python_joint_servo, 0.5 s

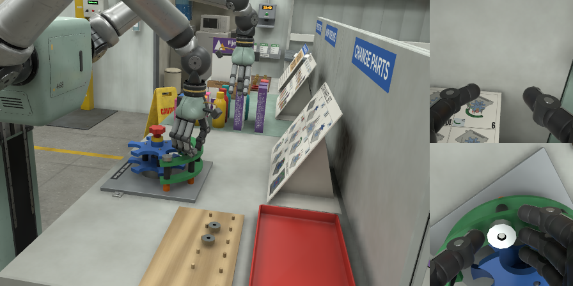R joints 137 4 -137 105 -38 36 -51, 500 -33 119, 0 0 -100, -51 -86 0, 32, tips 0 -26 145, 23 24 146, 0 24 146, -23 24 146. L joints 136 33 -139 83 -75 40 39, 588 328 215, 0 -1 -100, 0 100 -1, 41, tips 0 30 145, 23 -102 129, 0 -28 146, -23 -100 131. Torso joints 673. Base. Camera 704 -1021 495, -13 93 -34, 98 16 6
right.servo_j([2.395, 0.063, -2.387, 1.838, -0.656, 0.622, -0.884])
right.gripper.move(0.032)
right.move_thumb(0.000, -0.026, 0.145)
right.move_index(0.023, 0.024, 0.146)
right.move_middle(0.000, 0.024, 0.146)
right.move_ring(-0.023, 0.024, 0.146)
left.servo_j([2.381, 0.568, -2.427, 1.443, -1.315, 0.700, 0.678])
left.gripper.move(0.041)
left.move_thumb(0.000, 0.030, 0.145)
left.move_index(0.023, -0.102, 0.129)
left.move_middle(0.000, -0.028, 0.146)
left.move_ring(-0.023, -0.100, 0.131)
torso.move(0.673)
base.move(0.000, 0.000, 0.000)

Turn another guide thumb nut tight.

right.servo_j([2.389, 0.065, -2.382, 1.836, -0.662, 0.622, -1.889])
right.gripper.move(0.009)
right.move_thumb(0.000, -0.018, 0.144)
right.move_index(0.023, 0.020, 0.145)
right.move_middle(0.000, 0.020, 0.146)
right.move_ring(-0.023, 0.019, 0.145)
left.move_index(0.023, -0.102, 0.130)
left.move_ring(-0.023, -0.104, 0.128)
